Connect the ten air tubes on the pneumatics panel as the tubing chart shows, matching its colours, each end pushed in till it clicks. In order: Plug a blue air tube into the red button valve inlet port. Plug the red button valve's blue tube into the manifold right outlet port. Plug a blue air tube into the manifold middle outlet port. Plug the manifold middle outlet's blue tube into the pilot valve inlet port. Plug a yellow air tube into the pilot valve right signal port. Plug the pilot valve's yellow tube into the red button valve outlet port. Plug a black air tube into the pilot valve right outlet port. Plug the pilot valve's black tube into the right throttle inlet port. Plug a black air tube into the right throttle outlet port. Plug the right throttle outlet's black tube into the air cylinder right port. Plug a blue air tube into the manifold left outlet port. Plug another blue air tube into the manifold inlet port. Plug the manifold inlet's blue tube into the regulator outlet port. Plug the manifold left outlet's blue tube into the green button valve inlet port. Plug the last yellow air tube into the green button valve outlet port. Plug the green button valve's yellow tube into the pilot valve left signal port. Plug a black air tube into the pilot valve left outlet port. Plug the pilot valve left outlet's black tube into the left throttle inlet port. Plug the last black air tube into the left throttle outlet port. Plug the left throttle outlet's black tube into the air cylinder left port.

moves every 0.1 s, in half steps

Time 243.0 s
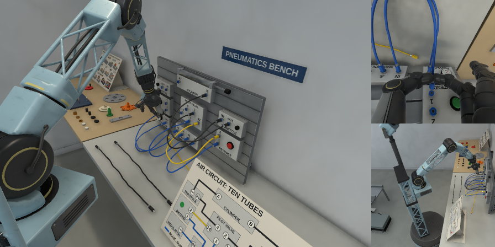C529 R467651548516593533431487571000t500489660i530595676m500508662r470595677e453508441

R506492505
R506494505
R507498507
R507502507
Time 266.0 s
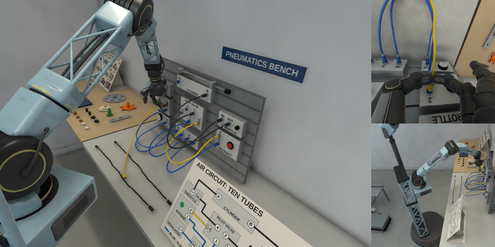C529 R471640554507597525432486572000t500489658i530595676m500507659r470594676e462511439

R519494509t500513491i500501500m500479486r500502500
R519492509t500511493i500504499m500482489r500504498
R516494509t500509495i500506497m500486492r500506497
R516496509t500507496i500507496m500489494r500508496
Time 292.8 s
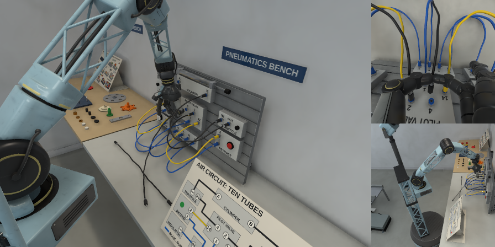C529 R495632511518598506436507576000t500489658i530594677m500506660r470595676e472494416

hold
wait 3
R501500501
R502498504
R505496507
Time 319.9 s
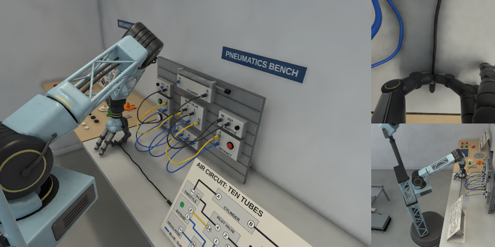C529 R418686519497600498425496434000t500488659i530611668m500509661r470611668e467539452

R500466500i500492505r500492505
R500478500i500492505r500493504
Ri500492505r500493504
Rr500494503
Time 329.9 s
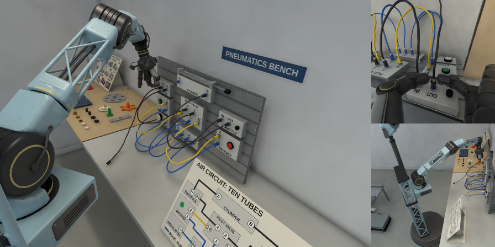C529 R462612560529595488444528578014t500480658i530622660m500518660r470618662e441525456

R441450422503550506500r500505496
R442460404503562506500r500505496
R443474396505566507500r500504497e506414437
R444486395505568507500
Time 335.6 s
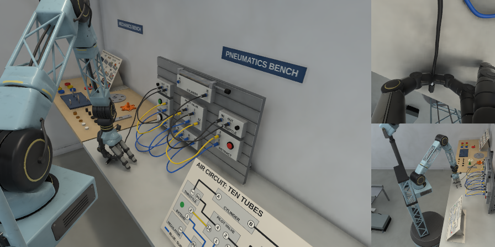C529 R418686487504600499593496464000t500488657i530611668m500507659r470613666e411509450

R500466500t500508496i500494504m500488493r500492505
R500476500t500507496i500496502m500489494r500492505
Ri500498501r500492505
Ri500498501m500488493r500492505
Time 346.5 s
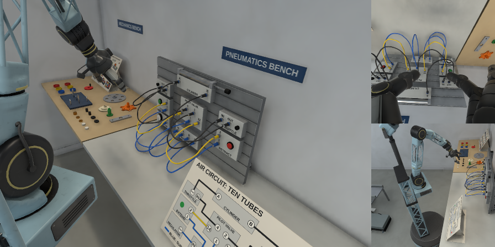C529 R432589492541585534437500577063t500456670i530624657m500542672r470625657e419460379

R491500495
hold
hold
hold
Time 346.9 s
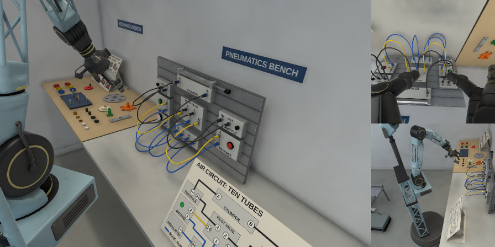C529 R431589491541585534437500577063t500456670i530624657m500542672r470625657e418459379

hold
hold
hold
hold
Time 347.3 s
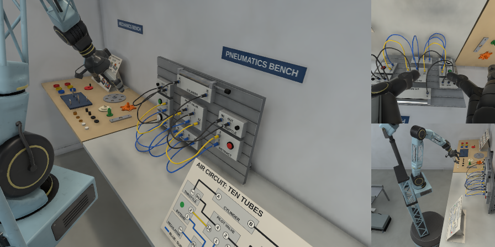C529 R431589491541585534437500577063t500456670i530624657m500542672r470625657e418459379

hold
hold
hold
hold
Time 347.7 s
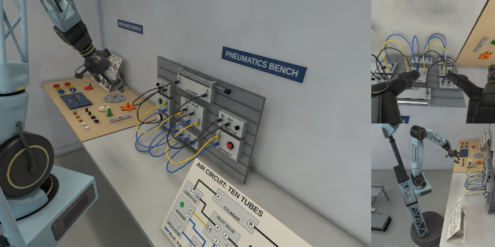C529 R431589491541585534437500577063t500456670i530624657m500542672r470625657e418459379

done
